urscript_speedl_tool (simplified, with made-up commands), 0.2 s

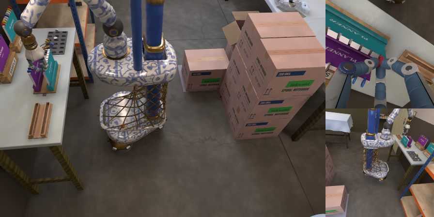R -587 980 960, 1 100 1, 13 1 -99, 0, tips 0 -9 145, 5 5 145, -5 5 145. Base. Camera 1915, 4 80 59, 100 -6 0

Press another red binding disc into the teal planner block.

speedl(in_tool([0.000, 0.000, 0.000, 0.00, 0.00, 0.00]), a=5)
rq_move(217)
set_thumb([0.000, 0.000, 0.000])
set_index([0.000, 0.000, 0.000])
set_middle([0.000, 0.000, 0.000])
set_base([0.000, 0.000, 0.00])
